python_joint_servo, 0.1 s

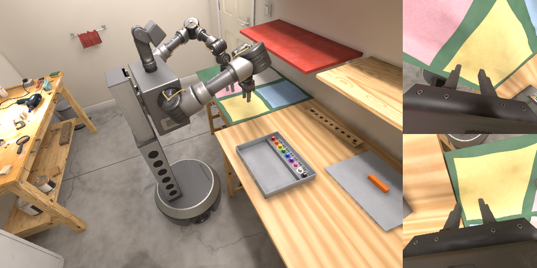R joints 112 14 -113 101 -69 18 0, 519 -115 123, 0 0 -100, 7 100 0, 40. L joints 107 19 -115 104 -53 11 15, 517 74 87, 3 -25 -97, 31 -92 25, 40. Torso joints 663. Base. Camera -57 -968 860, 20 69 -70, 89 -42 -16
right.servo_j([1.955, 0.247, -1.980, 1.754, -1.196, 0.306, -0.007])
right.gripper.move(0.040)
left.servo_j([1.868, 0.323, -2.002, 1.816, -0.921, 0.186, 0.262])
left.gripper.move(0.040)
torso.move(0.663)
base.move(0.000, 0.000, 0.000)

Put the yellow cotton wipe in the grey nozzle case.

right.servo_j([1.927, 0.250, -1.968, 1.745, -1.210, 0.284, 0.143])
left.servo_j([1.855, 0.296, -1.996, 1.789, -0.950, 0.171, 0.369])
